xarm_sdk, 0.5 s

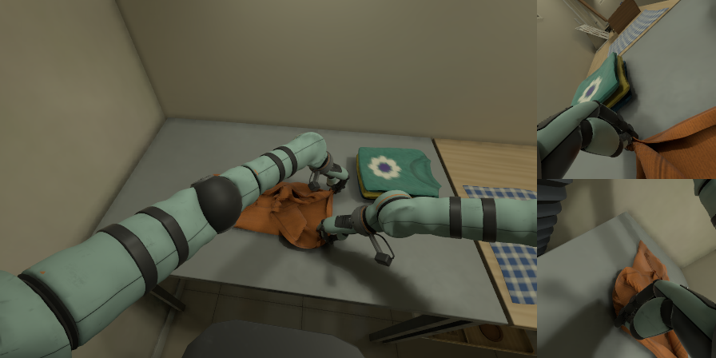R 399 -102 17, 1 0 -100, 24 97 0, 0, tips 11 45 99, 17 33 100, 4 50 107. L 562 -117 17, 0 0 -100, -31 95 0, 0, tips 12 -47 99, 19 -45 105, 4 -41 104. Base. Head 8 46. Camera 121 9 598, 62 10 -78, 14 -99 -1
right.set_servo_cartesian([398.8, -102.0, 17.2, 179.8, 0.3, 166.1])
right.set_gripper_position(0)
right.move_thumb(10.5, 45.2, 99.1)
right.move_index(16.8, 33.3, 99.8)
right.move_middle(4.3, 50.5, 107.2)
left.set_servo_cartesian([562.5, -116.6, 17.0, -180.0, -0.2, -161.8])
left.set_gripper_position(0)
left.move_thumb(11.9, -47.2, 99.4)
left.move_index(18.7, -44.9, 105.1)
left.move_middle(3.8, -41.5, 104.1)
base.move(0.0, 0.0, 0.0)
head.move(8.0, 46.0)

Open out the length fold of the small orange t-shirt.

right.set_servo_cartesian([399.4, -102.8, 17.2, 179.8, 0.1, 166.1])
right.set_gripper_position(119)
right.move_thumb(14.1, 23.5, 105.4)
right.move_index(17.6, 48.3, 105.3)
right.move_middle(3.3, 48.5, 105.2)
left.set_servo_cartesian([562.7, -116.5, 17.0, -180.0, -0.1, -161.8])
left.set_gripper_position(149)
left.move_thumb(13.4, -22.1, 105.0)
left.move_index(18.2, -49.9, 105.0)
left.move_middle(3.3, -51.2, 105.3)
base.move(0.0, -0.1, 0.0)
head.move(7.9, 46.0)
